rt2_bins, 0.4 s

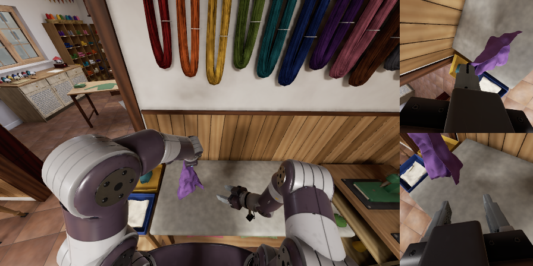R 387 -115 1110, 54 60 -60, 73 -69 -3, 60. L 463 62 1290, 52 11 -85, -83 -17 -53, 2. Base. Camera 39 12 1790, 78 0 -63, 0 -100 1

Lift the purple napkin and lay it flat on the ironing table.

0 128 156 126 137 114 166 92 128 128 128 128 128 128 248 128 128 128
